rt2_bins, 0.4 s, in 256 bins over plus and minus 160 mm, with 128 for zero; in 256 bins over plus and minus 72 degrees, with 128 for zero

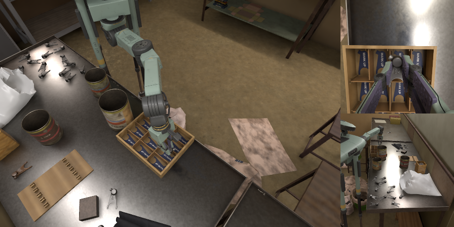R 960 29 95, 18 10 -98, 47 -88 0, 20. Base. Camera 1289 -86 840, -53 20 -82, 37 93 -1

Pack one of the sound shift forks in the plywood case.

0 133 127 116 128 128 128 235 128 128 128
